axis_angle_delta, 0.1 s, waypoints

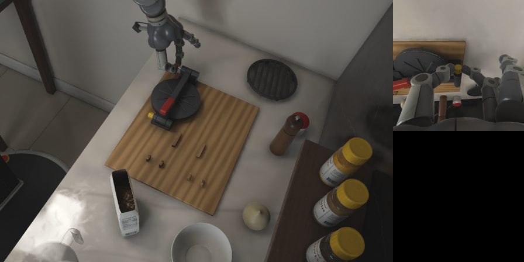R 461 532 73, 34 9 -94, -4 100 9, 11, tips 0 -19 175, 30 98 175, 0 15 177, -30 101 174. Camera 787 -196 962, -14 51 -85, 88 45 12

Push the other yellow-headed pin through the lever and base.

position: 0.9 0.0 0.1; rotation: 0.07 -1.00 0.01 0.7; gripper: 0.0; thumb: 0.0 1.6 -0.6; index: 0.0 0.0 0.0; middle: 0.0 -2.4 -1.1; ring: 0.0 0.0 0.0
